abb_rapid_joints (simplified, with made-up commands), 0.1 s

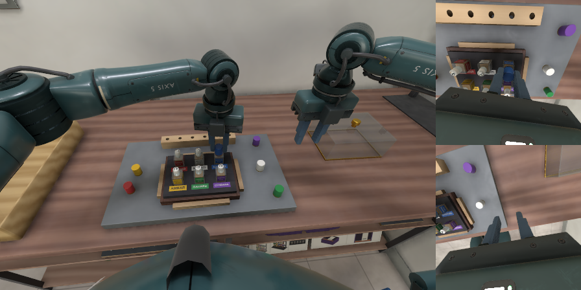R joints 97 59 -90 111 -85 94 -128, 425 -261 157, 0 0 -100, 0 -100 0, 34. L joints 90 5 -90 79 -91 89 -118, 463 -48 111, 1 -1 -100, -21 -98 0, 22. Torso joints 346. Base. Camera 110 -8 476, 70 -7 -71, -10 -99 0
T_ROB_R: MoveAbsJ [96.6,59.2,-89.8,110.8,-84.6,94.1,-127.9], v10, fine, tool0;
T_ROB_R: g_MoveTo 33.9;
T_ROB_L: MoveAbsJ [89.7,5.1,-90.0,79.3,-90.5,89.5,-117.8], v10, fine, tool0;
T_ROB_L: g_MoveTo 21.6;
Set_torso [345.9];
Set_base [0.0,0.0,0.0];

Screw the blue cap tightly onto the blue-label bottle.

T_ROB_L: MoveAbsJ [89.7,5.1,-90.0,79.3,-90.5,89.5,-118.3], v10, fine, tool0;
T_ROB_L: g_MoveTo 33.6;
Set_base [0.0,-0.1,0.0];
